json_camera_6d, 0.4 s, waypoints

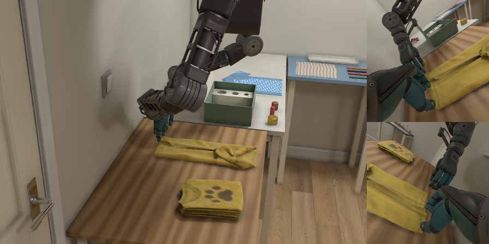R -67 14 1995, -3 92 40, -40 36 -84, 34, tips 15 23 124, 21 71 125, 4 71 125, -13 72 122. L -92 55 1868, -1 90 44, -17 43 -89, 33, tips 15 -23 124, 21 -71 125, 4 -71 125, -12 -72 122. Base. Camera 965, 2 -90 -44
{"right": {"position": [-0.067, 0.014, 1.995], "rotation": [0.915, 0.185, -0.358, -0.402, 0.358, -0.843], "gripper": 0.034, "thumb": [0.015, 0.023, 0.124], "index": [0.021, 0.071, 0.125], "middle": [0.004, 0.071, 0.125], "ring": [-0.013, 0.072, 0.122]}, "left": {"position": [-0.092, 0.055, 1.868], "rotation": [0.985, 0.086, -0.152, -0.175, 0.429, -0.886], "gripper": 0.033, "thumb": [0.015, -0.023, 0.124], "index": [0.021, -0.071, 0.125], "middle": [0.004, -0.071, 0.125], "ring": [-0.012, -0.072, 0.122]}, "base": [0.000, 0.000, 0.000]}

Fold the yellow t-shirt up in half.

{"right": {"position": [-0.072, 0.066, 2.027], "rotation": [0.915, 0.193, -0.354, -0.399, 0.308, -0.864], "gripper": 0.034, "thumb": [0.015, 0.023, 0.124], "index": [0.021, 0.072, 0.125], "middle": [0.004, 0.071, 0.125], "ring": [-0.013, 0.072, 0.122]}, "left": {"position": [-0.099, 0.128, 1.898], "rotation": [1.000, 0.018, -0.023, -0.029, 0.518, -0.855], "gripper": 0.034, "thumb": [0.015, -0.023, 0.124], "index": [0.021, -0.070, 0.125], "middle": [0.004, -0.071, 0.125], "ring": [-0.012, -0.072, 0.122]}, "base": [0.000, 0.000, 0.000]}
